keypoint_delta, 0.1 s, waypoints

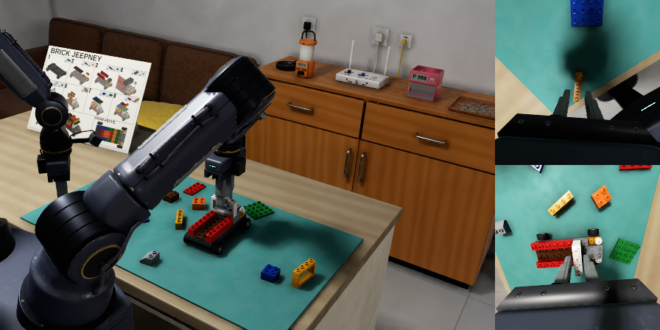R -28 622 1106, -1 100 -2, 49 2 87, 23. L -413 640 1109, 0 100 0, 28 0 -96, 28. Base. Camera 719, 2 43 90, 100 -5 0

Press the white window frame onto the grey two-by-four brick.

R501499501500500500500500500 L500500500500500500499500500 B499500500
